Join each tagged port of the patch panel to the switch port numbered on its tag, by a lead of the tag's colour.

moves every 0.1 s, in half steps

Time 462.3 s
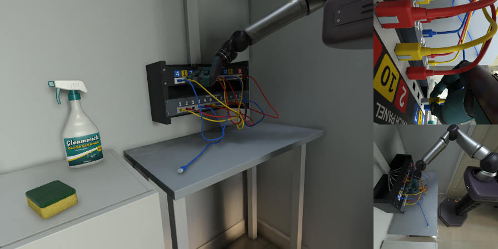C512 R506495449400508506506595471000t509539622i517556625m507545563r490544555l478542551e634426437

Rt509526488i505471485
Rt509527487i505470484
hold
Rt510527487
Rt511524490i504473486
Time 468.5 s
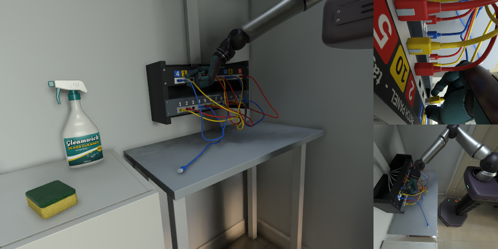C512 R505495451401511505509596475007t515531625i516563626m506543573r489541570l478539559e631422437

R510504474527504518500r501500499
R513506464532504518500t501500500r500499498
R513502464537502506500t497500500
R509498471539500492500r500500499
R505494483535500475500r500500498
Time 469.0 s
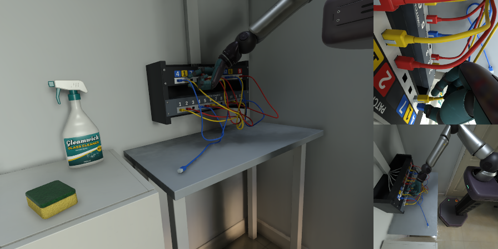C512 R508495445400503508502600496007t516531625i516563626m506543574r490540568l478539559e626410434

R502492491530502465500
R501490496527504460500m500500501r500500498
R500488497527506457500
R498486499527506457500e330392369
R498486499527506457500e339416359
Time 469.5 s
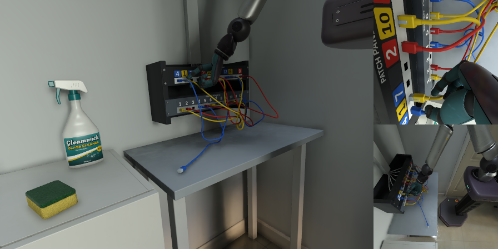C512 R508496444404527512529594516007t515531625i516563626m506543575r490540566l478539559e593381416

R498486499527506457500e352440356
R498486499527506457500e365462357
R497488497527506457500e376480362
R495490496527506457500e390494371
R497492497527506457500e403506383
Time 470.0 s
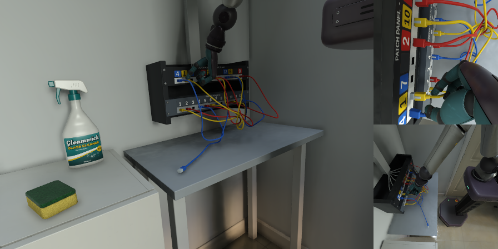C512 R508495444416550522554578531007t515531625i516563626m506543575r490540566l478539559e567372389

R498492499528506456500
R498494499530506457500
R497496497530506457500
R495494496529506459500
R495496496529506459500
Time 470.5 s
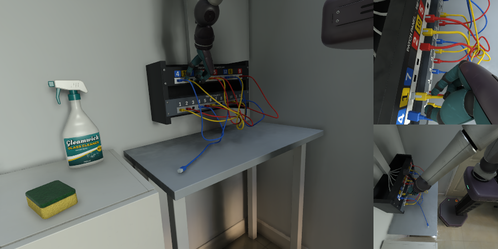C512 R507494444435566537575551541007t515531625i516563626m506543575r490540566l478539559e552376370

R495496496529504461500
R497498497529504461500
R497498497527504463500
R495498496525504466500
R497498497525504469500e459548461
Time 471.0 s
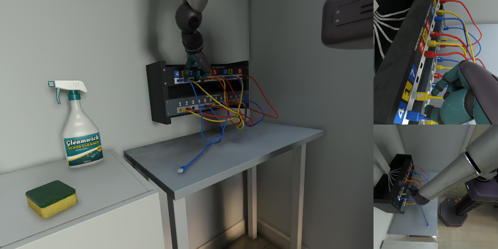C512 R507494444455573551586521546007t515531625i516563626m506543575r490540566l478539559e543384361

R497498497524504473500
R498500499521504476500
R498500499517504483500
R500500500512502489500
hold
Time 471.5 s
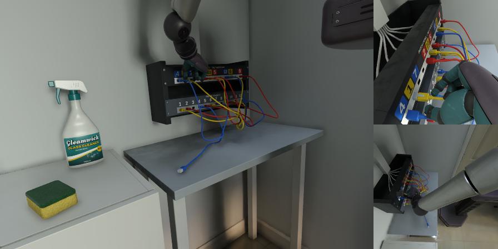C512 R506494445467571562589501545007t515531625i516563626m506543575r490540566l478539559e537392355

hold
Rt499500500
hold
Rt499505500i500494500
Rt500505500
Rt500505500i500493500
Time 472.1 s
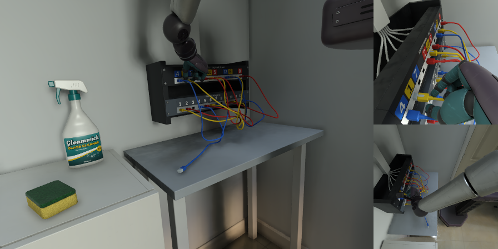C512 R506494445468571563589500545002t515534625i516560626m506543575r490540566l478539559e536393355

Rt500505500i500500499
Rt500505500
Rt500505500i500501499
Rt500505500
R504498498t500506500
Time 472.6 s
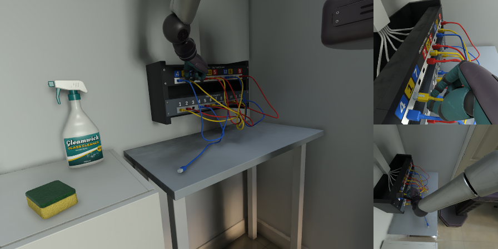C512 R506494445468571563589500546000t515541625i516561626m506544575r490540566l478539559e536393355

hold
Rt501506497i501493498m500500499
Rt502515493i503483494m500500497r500500497l501500498
Rt503524488i505475489
R502498501t503525488i504476489m500500497r500500497l501500497
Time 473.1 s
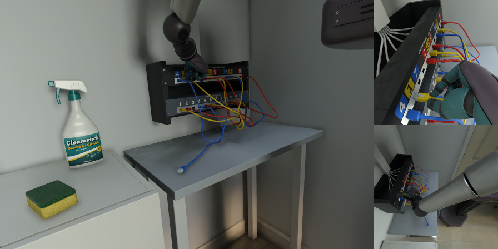C512 R506494445468571563589500546000t515543624i516559625m506544573r490540564l479540558e536393355

R498496506t502517493i503484494m500500497r500500497
R491496511t501513495i502488496m500500497r500500497l501500498
R485494517t501515494i501485495m500500497r500500497l500500498
R483496520t502518493i502482494m500500497r500500497l500500498
R482496524t504520492i504479492m500500497l500500498
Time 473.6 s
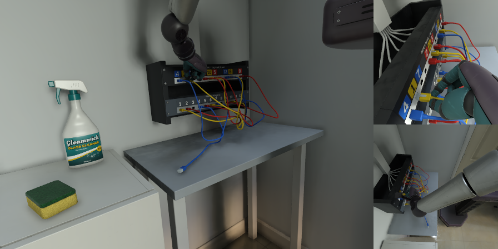C512 R505494446468571563589500545000t512544624i515560626m506544568r490540560l479540554e536393356

R478496526t506522490i505475490m500500497r500501497l500501498
R476496527t506524489i505472488m500500497l500501498
R476498524t507525488i506470487m500500497
Ri506470486r500501499l500501499
R481500521t508522489i506471487
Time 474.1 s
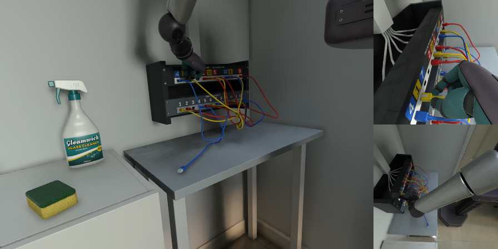C512 R504493447470571563590499544000t510547623i515562626m506544564r490541557l478541552e536394358

R489502512t506511495i504479492m500500502r500500502l500500501
R499504504t505493500i501493497m500500504r500499506l501498505e498500487
R507504495t504484502i500501500m500499509l500498504e500496482
R512504489t505483502i500501500l500499506e502496480
R512502489t504484502i500502501r500500502e502496486
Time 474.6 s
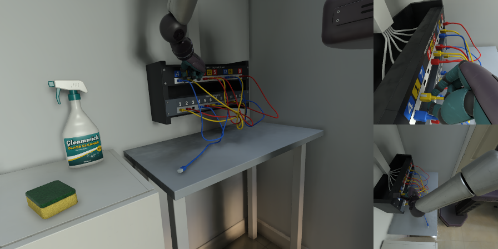C512 R504493446468571563589500545003t514535624i515563626m507543572r490540563l478539556e536393356

Rt501494501i500501500m500500502r500500502l501500503e502498491
Rm500501502r500500502
Rt498497500r500500502
Rt498497500
Rt498497500
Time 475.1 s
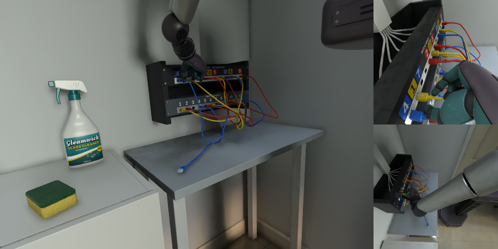C512 R505494445468570563589500545008t516530624i515564626m507544574r490540565l479539559e536393355

hold
Rt499499501i500499500
R504500498t499500501
R506502500
Rt498500500
R506500500
hold
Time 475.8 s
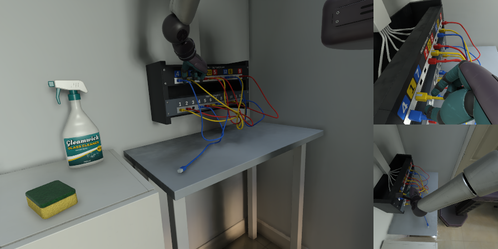C512 R506494445468571563589500546008t515530625i515563626m507544574r490540566l479539559e536393355

Rt499506500i500494500
Rt500506500
Rt501506500i501494500
Rt501506500i501493500
Rt500506500i501493500
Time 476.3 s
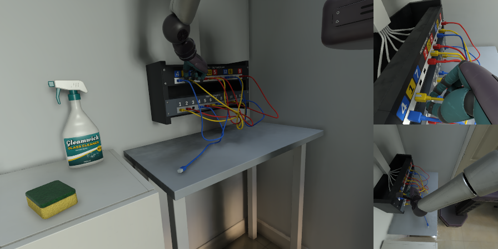C512 R506494445468571563589500545000t515538625i516557627m507544574r490540566l479539559e536393355

Rt500506499i501496499
R500498500t500507500i500498499
R495498506t501509497i502488496m500500499
R492496512t501516494i503479493m500500497r500500497l500500498
R488496516t502516494i504478493
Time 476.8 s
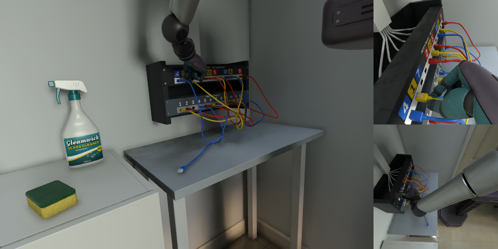C512 R505494446468571563589500545000t514541625i516555627m507544573r490540564l479539558e536393356

R484494521t502519492i504477491m500500497l501500497
R480494523t503522491i505474489m500500497r500500497
R475494526t504525489i505472487m500500497l501501498
R473494527t505526488i506469485m500500497r500500497l500500498
R472494529t506528487i507466483m500500497r499500497l500500498
